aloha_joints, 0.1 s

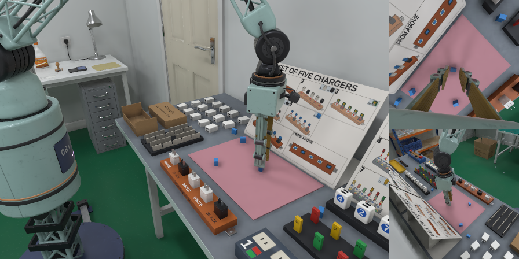R joints 12 49 101 -1 31 21, 803 -162 53, -1 -1 -100, -52 -86 2, 36. Torso joints 157. Base. Camera 574 -895 536, 3 89 -45, 100 -6 -5
[0.201, 0.852, 1.765, -0.025, 0.534, 0.365, 0.20, 0.157, 0.000, 0.000, 0.000]

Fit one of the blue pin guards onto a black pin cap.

[0.205, 0.852, 1.769, 0.003, 0.522, 0.333, 0.20, 0.157, 0.000, 0.000, 0.000]
